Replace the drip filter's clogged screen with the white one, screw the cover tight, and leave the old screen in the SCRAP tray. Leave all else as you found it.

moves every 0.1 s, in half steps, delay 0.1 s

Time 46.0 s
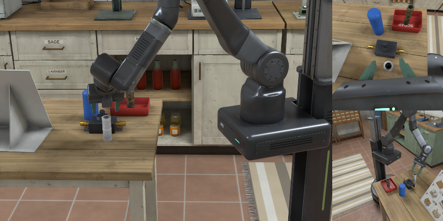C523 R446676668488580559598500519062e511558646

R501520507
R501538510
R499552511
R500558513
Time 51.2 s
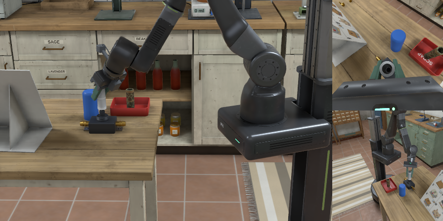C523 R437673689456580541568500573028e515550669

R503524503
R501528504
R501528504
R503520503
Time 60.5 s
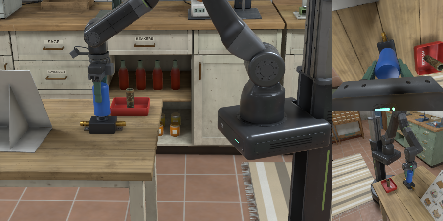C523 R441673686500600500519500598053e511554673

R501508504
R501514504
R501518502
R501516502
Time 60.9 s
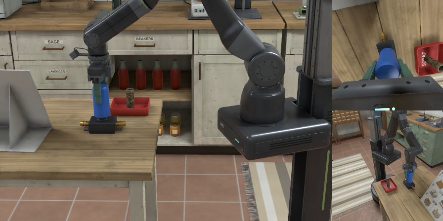C523 R441675686500600500519500598053e510554673

R501510502
hold
hold
R500506503500524500500
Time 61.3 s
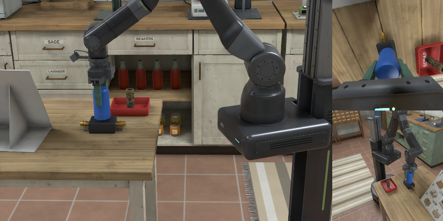C523 R441676686500600500519500598053e509555673

R500506503500550500500
R500506503500576500500
R500506503500596500500
R500506503500604500500
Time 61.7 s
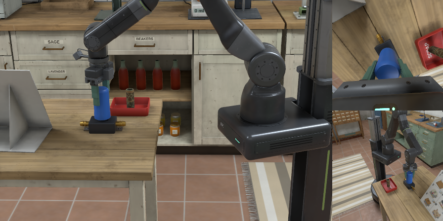C523 R441677686500600500550500586053e509555673

R500506503500606500500
R501506504500606500500
R501506504500606500500
R501506504500606500500
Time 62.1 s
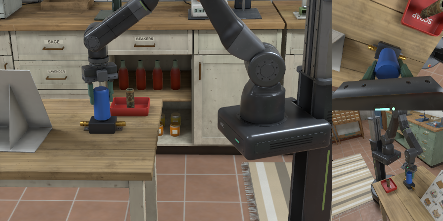C523 R441677686500600500596500527053e509555673

R501506504500606500500
R501506504500606500500
R501506504500606500500
R501506504500606500500
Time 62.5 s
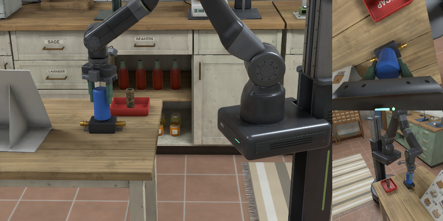C523 R440677686500600500587500451053e509555673

R501506504500606500500
R501506504500606500500
R503506503500606500500
R503506503500606500500
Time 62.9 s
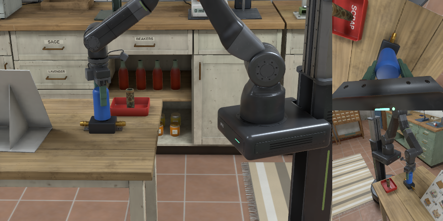C523 R440677686500600500527500404053e509555673

R503506503500606500500
R503506503500606500500
R503506503500606500500
R503506503498606501500
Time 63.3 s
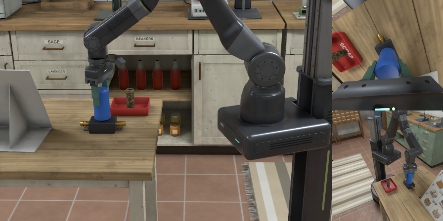C523 R440677686500600500452500412053e509555673

R503506503498606501500
R503506503498606501500
R501506502498606501500
R501508502498606501500
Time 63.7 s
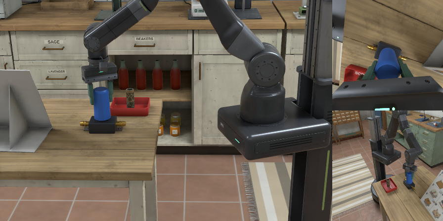C523 R441677686500600500404500472053e509555673

R501508502498606501500
R501508502498606501500
R501508502498606501500
R501508502498608501500
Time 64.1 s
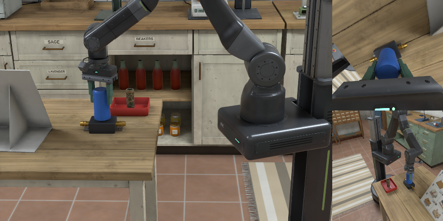C523 R441677686500600500412500547053e509555673

R501508502498604501500
R500506503498586501500
R500508503500564500515
R500508503500536500500
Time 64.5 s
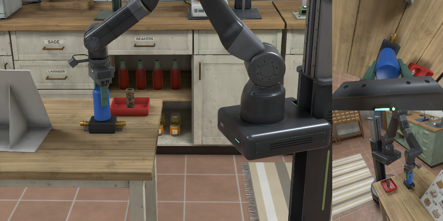C523 R441677686500600500466500594053e509555673

hold
R500506503500500500500
R503500503498492501500
R503500503498472501500
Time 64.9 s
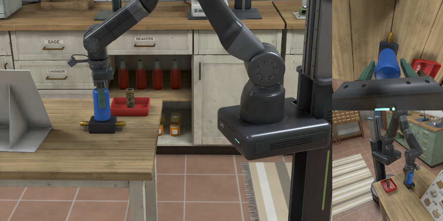C523 R440678686501600500480500598068e508556673

R503502503500446500500
R501502502501420502500
R501500502500400500500
R501500504500392500500
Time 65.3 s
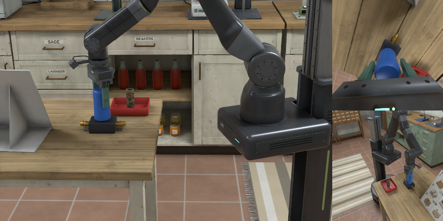C523 R441678686500600500445500584068e508556673

R501502504500390500500
R503502503500390500500
R501500502500390500500
R500500503500390500500
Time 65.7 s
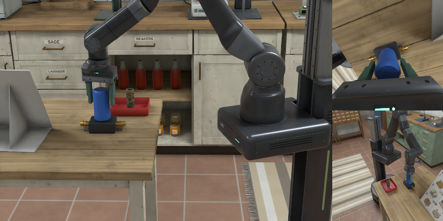C523 R441678686500600500402500518068e508556673

R500502503500388500500
R503502503500388500500
R503502503500390500500
R503500503500390500500
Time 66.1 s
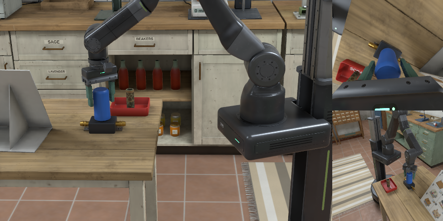C523 R441678686500600500421500439068e508555673

R500502503499390498500
R500502503499390498500
R503502503500390500500
R503500503500390500500
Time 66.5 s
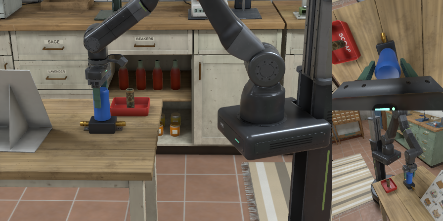C523 R440678686500600500491500400068e508556673

R501500502500388500500
R500502503500388500500
R503502503500390500500
R503502503498390501500
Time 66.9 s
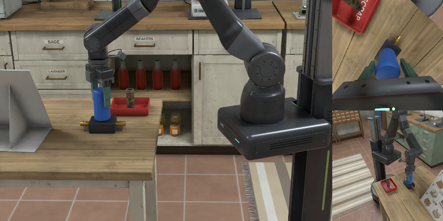C523 R441678686500600500567500426068e508556673

R503500503498390501500
R501500504500390500500
R500502503500390500500
R500502503500388500500
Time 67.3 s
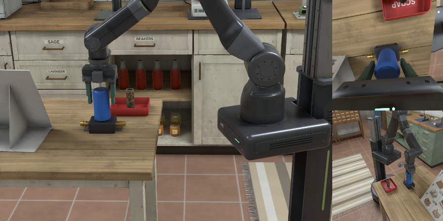C523 R441677686500600500600500499068e509555673

R501502502500388500500
R503500503500390500500
R503502503498394501500
R501502504498410501500
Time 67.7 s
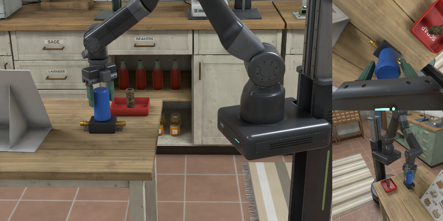C523 R441678686500600500568500573068e508556673

R500502503500432500500
R501500502500462500500
hold
hold
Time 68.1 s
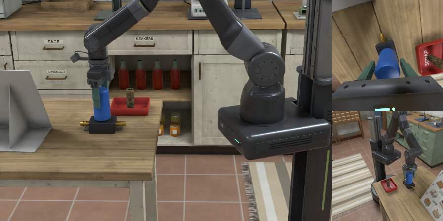C523 R441678686500600500524500597068e508556673

R501502504500502500460
R501502504500500500460
R501502502500500500460
hold
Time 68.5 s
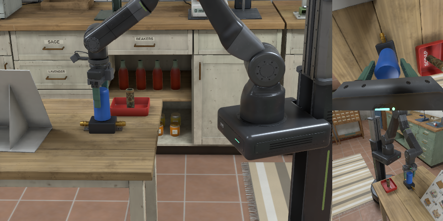C523 R441677686500600500523500597068e508556673

R503502503500500500460
R501502504498500501490
R501502504498500501490
R501502504500500500490
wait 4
R501502504500526500500
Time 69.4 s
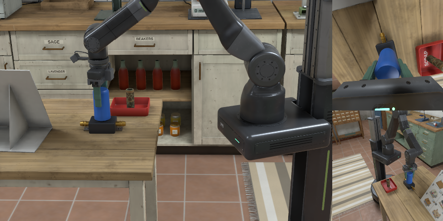C523 R441678686500600500523500597053e508556673

R501502504500554500500
R501502504500582500500
R501502504500602500500
R501502504500610500500
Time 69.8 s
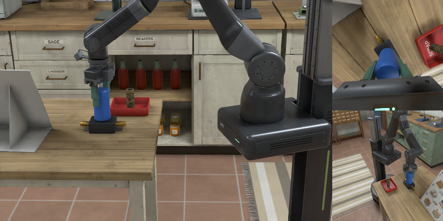C523 R441678686500600500556500583053e508556673

R501502504500612500500
R501502504500612500500
R501502504500612500500
R501502504500612500500
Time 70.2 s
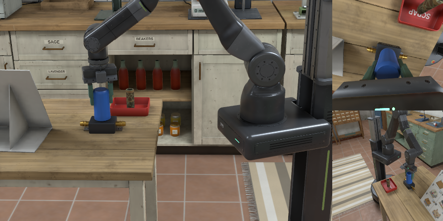C523 R441678686500600500599500516053e508556673

R501502504500612500500
R503502503500614500500
R503502503500614500500
R503502503500612500500
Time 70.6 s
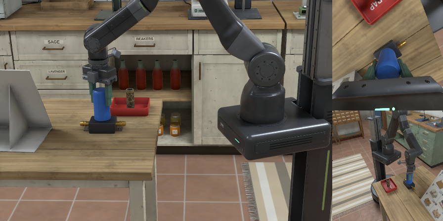C523 R441678686500600500578500437053e508556673

R503502503500612500500
R503502503500612500500
R503502503500610500500
R503502503500610500500
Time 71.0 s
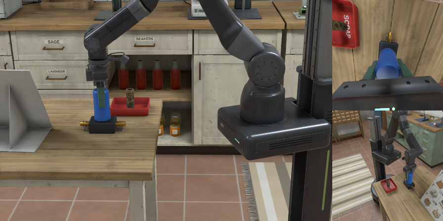C523 R440678686500600500506500400053e508556673

R503502503500612500500
R503502503500612500500
R503502503500610500500
R503502503500610500500
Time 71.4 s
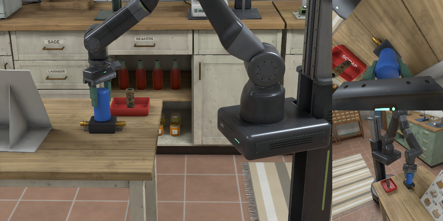C523 R440678686500600500430500428053e508556673

R503502503500612500500
R503502503500612500500
R503502503500612500500
R503502503500612500500
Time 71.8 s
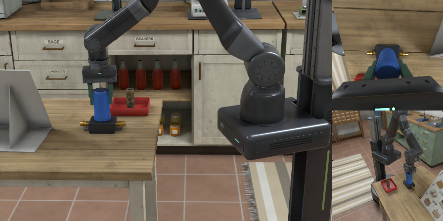C523 R441678686500600500400500503053e508556673

R503502503500610500500
R503502503500610500500
R503502503500608500500
R503502503498590501500
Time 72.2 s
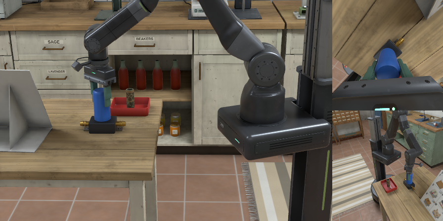C523 R441678686500600500435500576053e508556673

R503502503498568501515
R503502503500538500500
R503502503500510500500
hold
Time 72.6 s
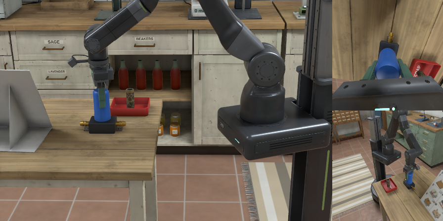C523 R441678686500600500481500598053e508556673

R501502504500490500500
R500500503498470501500
R500500503498446501500
R501500502500420500500
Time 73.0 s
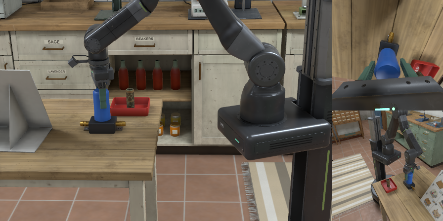C523 R441678686500600500471500596068e508556673

R501502502500400500500
R500502503500392500500
R501502504500390500500
R503502503500390500500
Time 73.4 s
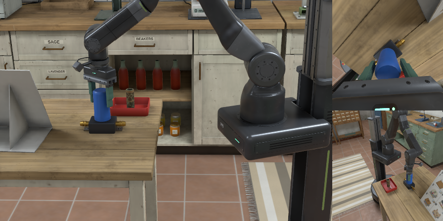C523 R441678686500600500417500555068e508556673

R503502503500390500500
R500500503500390500500
R500500503500390500500
R501502502500388500500
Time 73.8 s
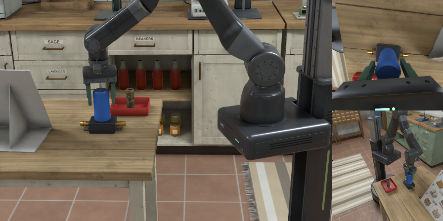C523 R441678686500600500403500476068e508556673

R503502503500388500500
R503502503500390500500
R501502504500390500500
R500502503500390500500
